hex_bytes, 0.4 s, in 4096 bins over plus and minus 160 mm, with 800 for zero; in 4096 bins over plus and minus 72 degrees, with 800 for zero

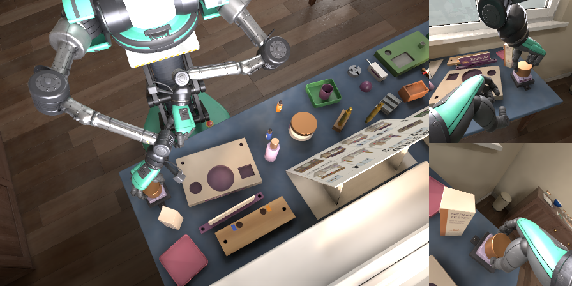R -254 954 270, 0 100 0, -81 0 -59, 51, tips 14 13 124, 25 78 125, 6 80 125, -10 43 56, -22 41 51. L -198 940 437, -46 84 -27, -50 1 87, 16, tips 17 -25 106, 17 -68 107, 6 -44 74, -10 -40 66, -22 -39 59. Base. Camera 1026, -5 91 41, 100 5 0

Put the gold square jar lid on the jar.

7F87FF7F77FE801B039E37E975F81980A84280980984E817800800800800800800800800800800800800D5F800800800800800800800800800800800800800800800800800800
